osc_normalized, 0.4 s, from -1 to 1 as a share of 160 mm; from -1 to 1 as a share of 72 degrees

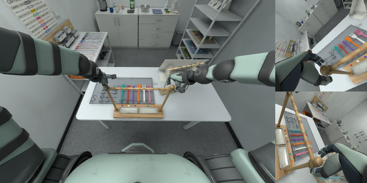R 457 -199 385, 0 0 -100, 90 43 -1, 43, tips 13 11 104, 20 67 105, 5 67 105, -9 34 56. L 463 188 387, -13 -3 -99, -96 -23 13, 44, tips 13 -11 105, 20 -68 106, 5 -68 105, -8 -34 55. Base. Head 0 55. Camera 127 0 808, 57 0 -82, 0 -100 0

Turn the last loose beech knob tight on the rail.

[-0.002, -0.006, 0.000, 0.000, 0.000, 0.000, -0.06, 0.000, 0.000, 0.000, 0.000, 0.000, 0.000, 0.000, 0.000, 0.000, 0.000, 0.000, 0.000, -0.003, -0.010, 0.001, 0.031, -0.083, 0.150, -0.09, 0.000, 0.000, 0.000, 0.000, 0.000, 0.000, 0.000, 0.000, 0.000, 0.000, 0.000, 0.000, 0.000, 0.000, 0.000, 0.000, 0.000]
